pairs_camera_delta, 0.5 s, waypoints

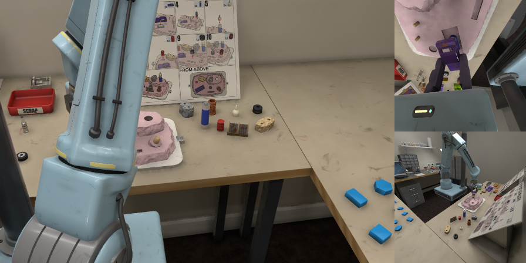R -225 -4 877, -4 79 61, 57 53 -64, 29. Camera 631, 4 -79 -61

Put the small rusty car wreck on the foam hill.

position x=+0 y=+9 z=+6 rotation rx=+0.0 ry=-0.2 rz=+0.0 grip=-6
